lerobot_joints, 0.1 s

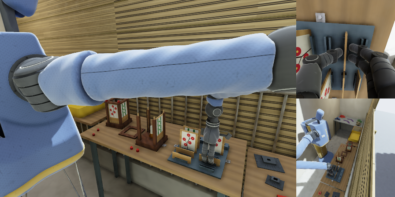R joints 106 63 -126 111 -68 -1 -57, 650 -468 37, 0 0 -100, -98 -22 0, 14, tips 0 -19 176, 15 17 178, -15 18 178. Torso joints 663. Base. Camera -55 -762 595, 66 68 -31, 70 -71 -4
{"j1.pos": 106.3, "j2.pos": 63.1, "j3.pos": -125.8, "j4.pos": 110.8, "j5.pos": -67.5, "j6.pos": -0.5, "j7.pos": -57.2, "grip.pos": 9, "thumb_x.pos": 0.0, "thumb_y.pos": -18.6, "thumb_z.pos": 176.4, "index_x.pos": 15.2, "index_y.pos": 17.5, "index_z.pos": 178.0, "middle_x.pos": -15.2, "middle_y.pos": 17.8, "middle_z.pos": 178.1, "t1.pos": 663.2, "forward.pos": 0.0, "left.pos": 0.0, "turn_left.pos": 0.0}

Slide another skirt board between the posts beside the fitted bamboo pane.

{"j1.pos": 106.3, "j2.pos": 63.1, "j3.pos": -125.8, "j4.pos": 110.8, "j5.pos": -67.5, "j6.pos": -0.5, "j7.pos": -57.2, "grip.pos": 4, "thumb_x.pos": 0.0, "thumb_y.pos": -13.6, "thumb_z.pos": 176.4, "index_x.pos": 15.2, "index_y.pos": 12.5, "index_z.pos": 178.0, "middle_x.pos": -15.2, "middle_y.pos": 12.8, "middle_z.pos": 178.1, "t1.pos": 663.2, "forward.pos": 0.0, "left.pos": 0.0, "turn_left.pos": 0.0}
